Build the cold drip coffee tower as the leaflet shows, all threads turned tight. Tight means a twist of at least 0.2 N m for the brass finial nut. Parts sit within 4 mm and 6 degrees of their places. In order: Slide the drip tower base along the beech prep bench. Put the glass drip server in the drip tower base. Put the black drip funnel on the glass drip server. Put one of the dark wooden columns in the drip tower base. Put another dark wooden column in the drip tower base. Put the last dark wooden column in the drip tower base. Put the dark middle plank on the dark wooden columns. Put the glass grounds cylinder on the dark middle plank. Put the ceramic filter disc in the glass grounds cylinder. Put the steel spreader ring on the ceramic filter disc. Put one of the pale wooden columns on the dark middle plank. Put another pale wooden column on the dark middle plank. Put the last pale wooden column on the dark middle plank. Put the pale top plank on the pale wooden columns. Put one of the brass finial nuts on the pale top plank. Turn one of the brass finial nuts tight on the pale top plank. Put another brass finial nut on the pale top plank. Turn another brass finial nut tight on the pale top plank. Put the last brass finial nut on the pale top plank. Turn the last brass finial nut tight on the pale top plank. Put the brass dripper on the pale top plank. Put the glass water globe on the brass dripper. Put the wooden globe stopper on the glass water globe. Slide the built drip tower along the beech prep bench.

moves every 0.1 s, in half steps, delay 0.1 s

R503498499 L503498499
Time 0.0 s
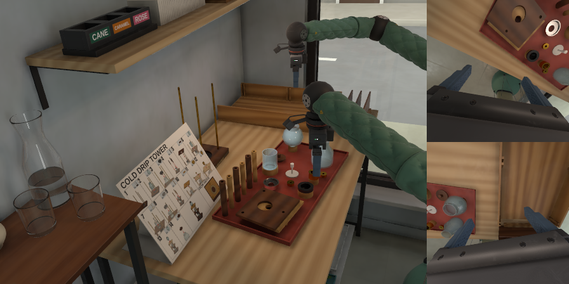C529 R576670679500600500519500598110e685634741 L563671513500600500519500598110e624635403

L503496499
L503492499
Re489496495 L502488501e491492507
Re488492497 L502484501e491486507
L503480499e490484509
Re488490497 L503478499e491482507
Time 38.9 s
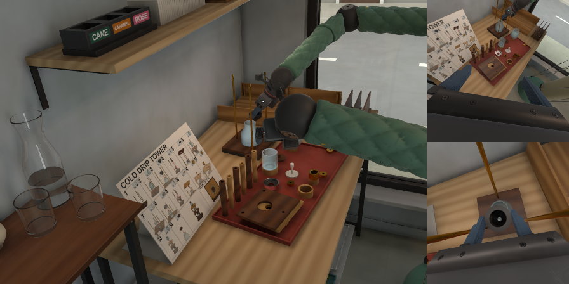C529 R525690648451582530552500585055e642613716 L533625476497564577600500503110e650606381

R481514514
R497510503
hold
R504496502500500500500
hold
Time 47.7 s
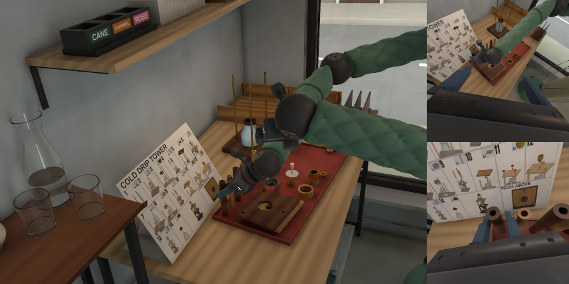C529 R488706533429564528536500593032e604632614 L533625476497564577600500503110e650606381

hold
hold
hold
hold
R504496502500500500490
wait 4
R503472503
R503448503
R498432510
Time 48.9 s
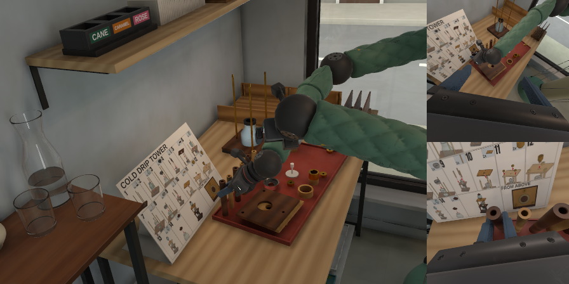C529 R488705533429564528536500593021e604631614 L533625475497564577600500503110e650606381

R495428517
R489416537
R487408553e496468526
R488404566e500466543
R491408574
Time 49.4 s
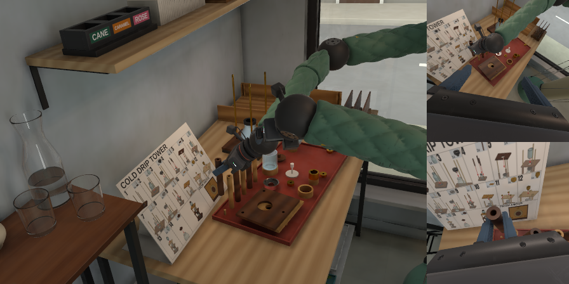C529 R485683541429564528536500593021e602617627 L533625475497564577600500503110e650606381

R496412578
R499416582
R503420588
R506426591
R508432592
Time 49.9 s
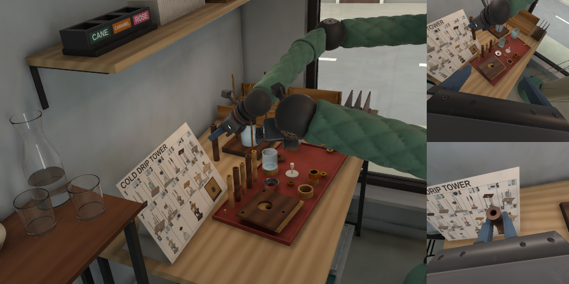C529 R484663560428564528536500593021e604606643 L533625475497564577600500503110e650606381

R512432598500502500500
R514436597
R517440600500504500500e519486560
R519442601500506500500
R521446602500506500500
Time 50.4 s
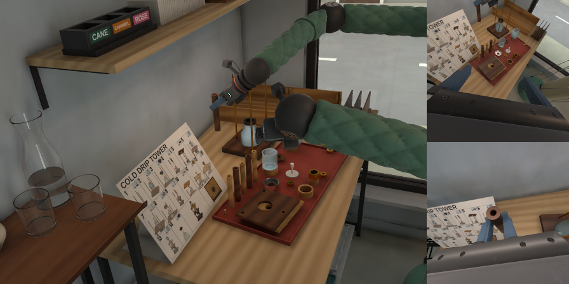C529 R487647585429564529537500593021e610597665 L533625476497564577600500503110e650606381

R523446602500508500500
R525446603500508500500
R525448603500508500500
R525452603500506500500
R527454604500506500500
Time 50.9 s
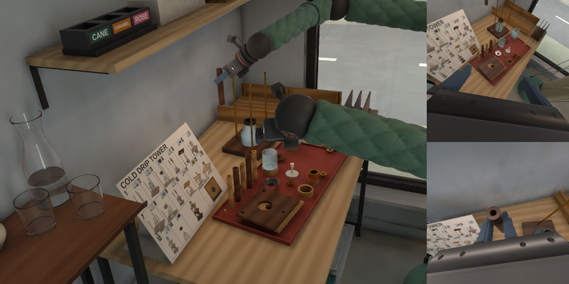C529 R493633614431564533544500590021e622589688 L533625476497564577600500503110e650606381

R527454608500508500500
R529456609501508498500
R529456607500508500500
R529460607500506500500
R528462605500506500500
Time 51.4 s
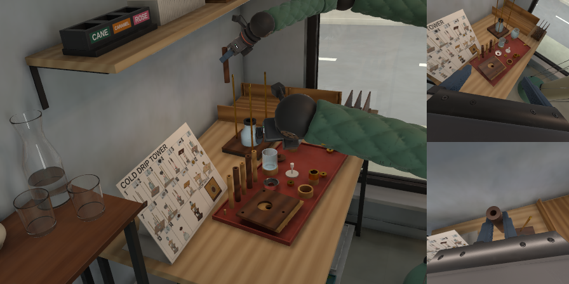C529 R499623639433564537549500587021e632585702 L533625476497564577600500503110e650606381

R526470595
R523480576500504500500
R516496550
R508506523
R504508506
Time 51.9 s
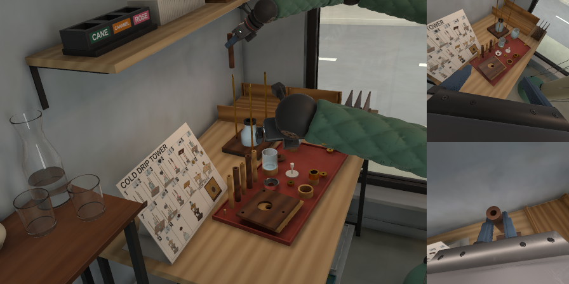C529 R504617660434564540552500586021e643584714 L533625476497564577600500503110e650606381

R504502502
hold
hold
hold
hold
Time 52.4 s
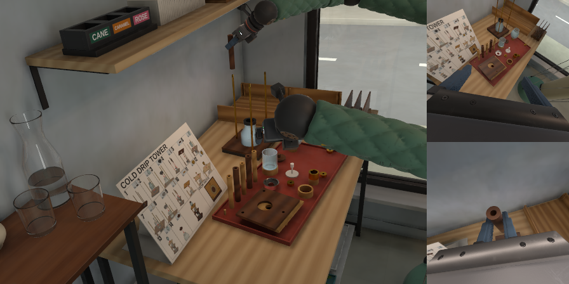C529 R504619661434564540552500586021e644584715 L533625476497564577600500503110e650606381

hold
hold
hold
R501514503
R501530503
R501532503
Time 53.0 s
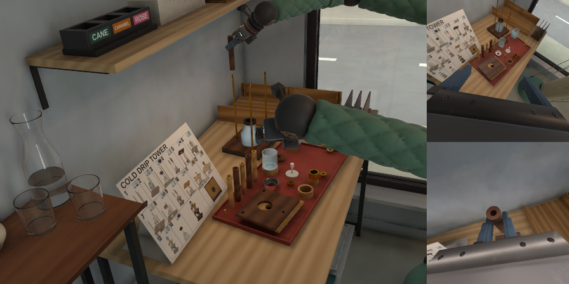C529 R504622661435564540552500586021e643586715 L533625475497564577600500503110e650606381

R502524501
R504522502
R504528502
R504544502
R504564502
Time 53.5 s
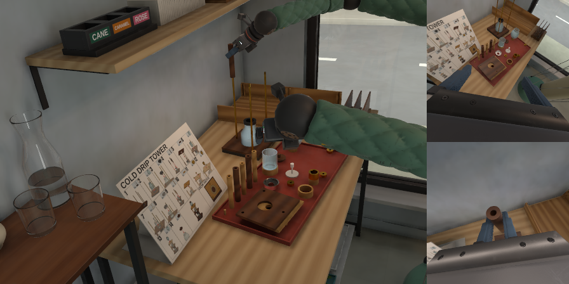C529 R504629661434564540552500586021e643589715 L533625475497564577600500503110e650606381

R503578503
R503586503
R504586502
R504588502
R504586502
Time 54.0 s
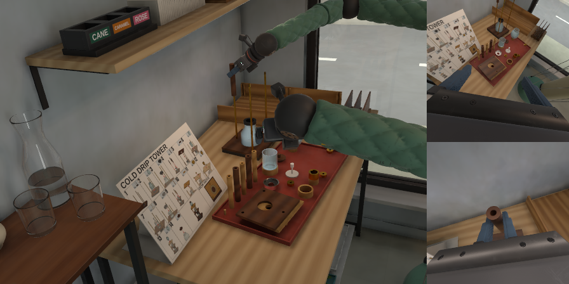C529 R504653661435564540552500585021e641600715 L533625476497564577600500503110e650606381

R504584502
R504586502
R502586501
R504588502
R504586502
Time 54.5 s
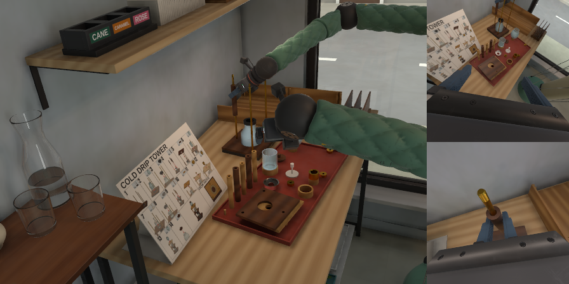C529 R504674661435564540552500585021e640609714 L533625475497564577600500503110e650606381

R504584502
R504586502
R504576502
R504566502
R504544502
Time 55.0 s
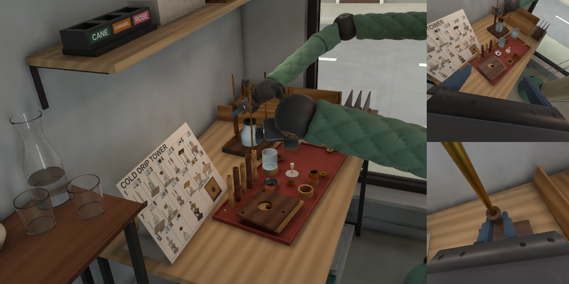C529 R504696661435564540552500586021e638621711 L533625476497564577600500503110e650606381

R502526501
R502510501
hold
hold
hold
R503498503500500500512
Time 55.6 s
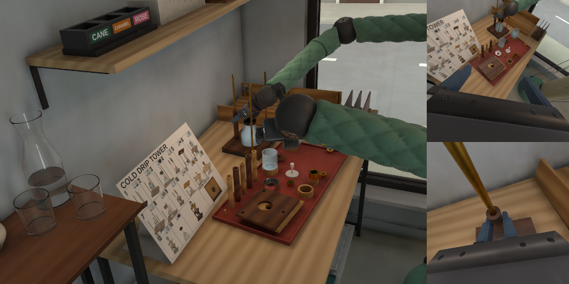C529 R504702661434564540552500586021e638625710 L533625475497564577600500503110e650606381

hold
hold
hold
R504494500
R516484493
R529472486e496488498
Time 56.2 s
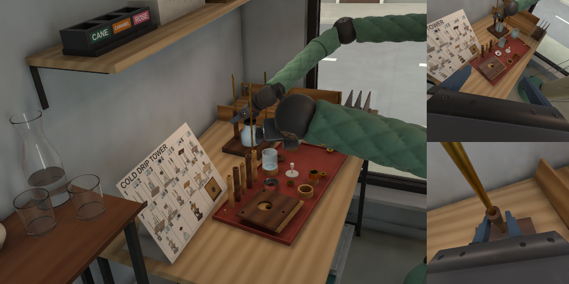C529 R504702661434564540552500586033e638624711 L533625476497564577600500503110e650606381

R539464479
R545462475
R555466471
R561476467
R564484459
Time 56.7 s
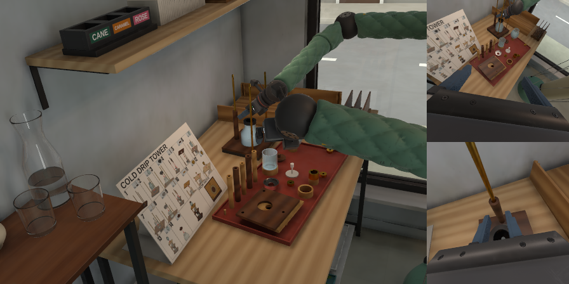C529 R516693654434564540552500586033e642619715 L533625475497564577600500503110e650606381

R567488448
R568490430499500497500
R563494416
R550496404497500497500
R534498395498500495500
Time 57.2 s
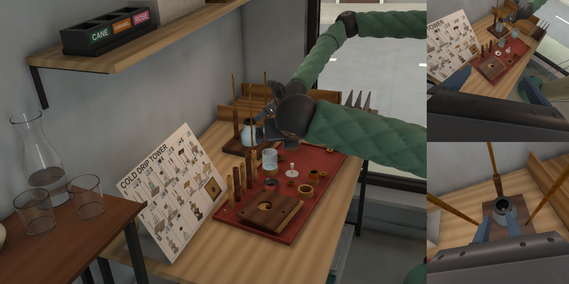C529 R532691636435565539551500586033e639620712 L533625475497564577600500503110e650606381

R517498390498502495500
R505500388498500495500
R495500392497500497500
R485498394497500497500
R481496395497500497500
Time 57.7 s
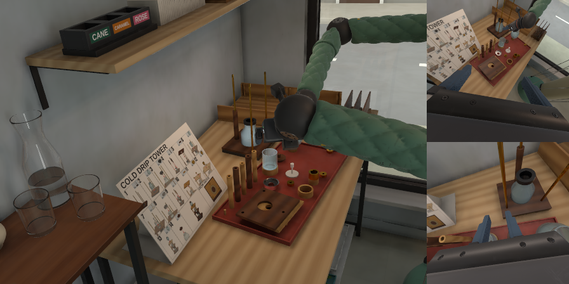C529 R534692610437568538552500586033e627623698 L533625475497564577600500503110e650606381

R479494394497500497500
R476494395
R472494395498500499500
R469494396
R470494395
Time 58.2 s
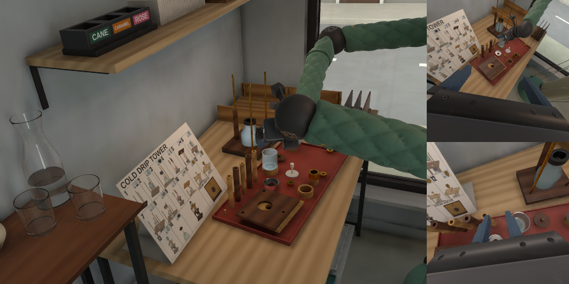C529 R527691582439570537552500585033e614625674 L533625475497564577600500503110e650606381

R469494396
R469492396
R469490401
R473490409
R481490430e487516410
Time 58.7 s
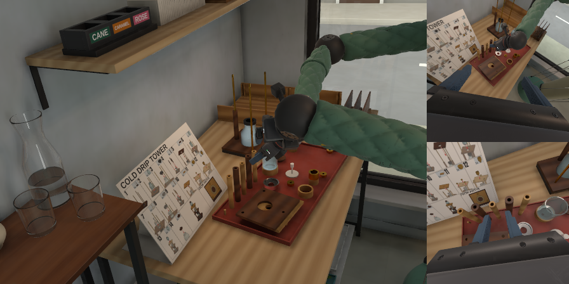C529 R517690553440571537552500585033e605625642 L533625475497564577600500503110e650606381

R489492452
R495494481
hold
hold
hold
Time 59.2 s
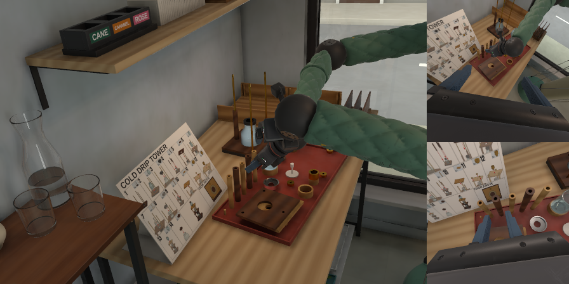C529 R515690544439570537552500585033e604626636 L533625476497564577600500503110e650605381

hold
hold
hold
R504496502
hold
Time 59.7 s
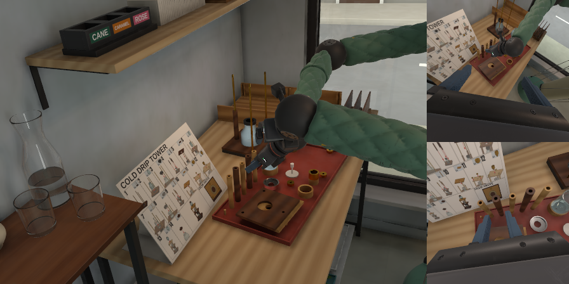C529 R515690544439570537552500585033e604626636 L533625475497564577600500503110e650605381

hold
R492510508
R481524516
R468540526
R460548529
R457548530498500499500
